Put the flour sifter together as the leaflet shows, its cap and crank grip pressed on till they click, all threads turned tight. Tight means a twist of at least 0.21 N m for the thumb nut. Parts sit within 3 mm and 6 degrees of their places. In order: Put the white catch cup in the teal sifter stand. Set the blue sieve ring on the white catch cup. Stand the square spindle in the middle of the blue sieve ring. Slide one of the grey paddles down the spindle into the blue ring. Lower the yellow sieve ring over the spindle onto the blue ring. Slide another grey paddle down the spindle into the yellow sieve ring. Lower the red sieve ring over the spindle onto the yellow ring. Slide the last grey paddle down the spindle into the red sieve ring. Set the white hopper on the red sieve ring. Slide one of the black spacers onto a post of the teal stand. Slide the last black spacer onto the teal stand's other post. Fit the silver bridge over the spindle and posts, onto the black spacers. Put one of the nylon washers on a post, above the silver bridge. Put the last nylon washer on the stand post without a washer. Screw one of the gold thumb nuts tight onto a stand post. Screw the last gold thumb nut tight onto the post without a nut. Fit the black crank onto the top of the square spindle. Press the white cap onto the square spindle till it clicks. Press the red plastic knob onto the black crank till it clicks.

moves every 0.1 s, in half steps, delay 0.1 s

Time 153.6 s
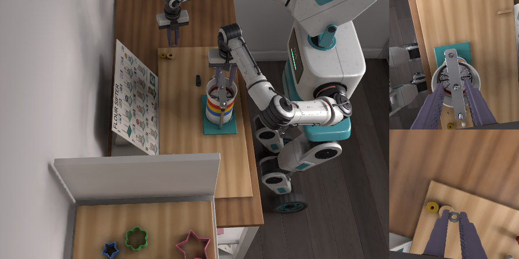C560 R485872574500600500596500526020e553798606 L535827485500600500400500496038e569772419

R556450430500480498500 L516504392e546524417
R554450431500478498500 L516506392e551526423
R554450431500478498500 L514504392e553528429
R554448431500478500500 L514504392e556530434
R556450430498480500500 L514504392e557532442
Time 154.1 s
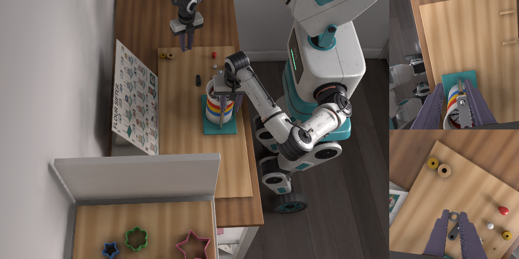C560 R501857553500600501588500547020e555787605 L539828453500600501400500496038e585781393

R556450430498480498500 L514504396e555532450
R554450431500478498500 L513504402e552530457
R554450431500478498500 L510504419
R554450431500480498500 L509502443
R552450433500480498500 L503500470
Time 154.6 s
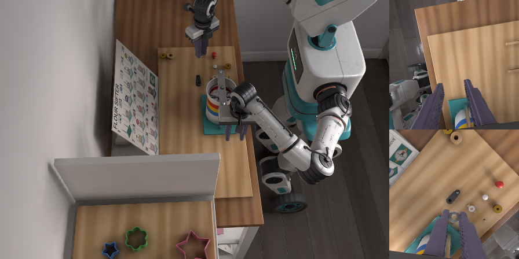C560 R515844535500600500578500563020e555780599 L543829429500600501400500496038e597788383

R554450431500478500500 L501500488
R552452433500480500500
R548456439500482498500
R540464452498484498500
R527476465498488500500
